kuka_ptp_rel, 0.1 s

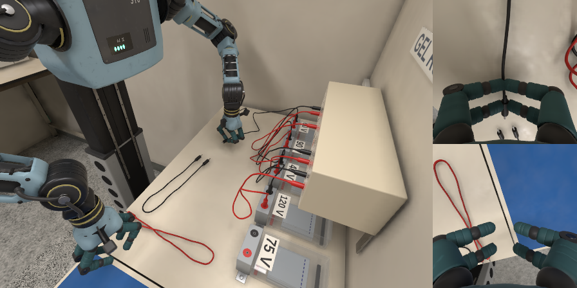R joints 27 92 -77 131 45 -49 164, 282 -343 86, 14 0 -99, -30 -95 -4, 23, tips 19 -20 109, 19 20 109, -19 20 109, -19 -20 109. L joints 34 58 -81 113 46 -68 -145, 319 218 22, 0 0 -100, 89 -46 0, 0, tips 19 4 106, 19 -5 107, -19 -9 106, -19 10 107. Torso joints 884. Base. Camera 591 -441 580, -36 69 -63, 89 45 -2

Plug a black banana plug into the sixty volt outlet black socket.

R: PTP_REL {A1 0.04, A2 -0.13, A3 0.05, A4 -0.13, A5 0.15, A6 -0.08, A7 -0.12}
R: GRIP(23.6)
L: PTP_REL {A1 0.34, A2 2.29, A3 1.53, A4 4.01, A5 0.93, A6 -2.44, A7 5.43}
